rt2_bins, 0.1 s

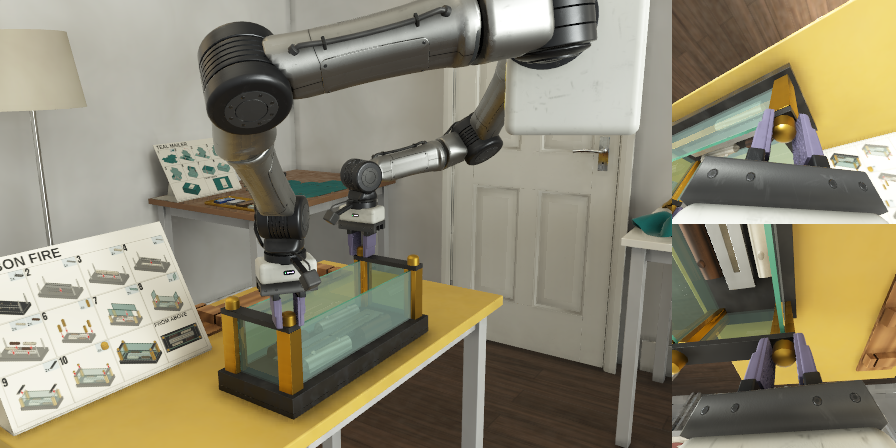R 404 -292 975, 0 0 -100, 95 -30 0, 26. L 431 138 974, 0 0 -100, 85 52 0, 26. Base. Camera 74 1080 1369, 27 -94 -23, -96 -27 -3

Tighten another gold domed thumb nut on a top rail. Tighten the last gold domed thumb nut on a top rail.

0 128 128 128 128 128 128 120 128 128 128 128 128 128 120 128 128 128
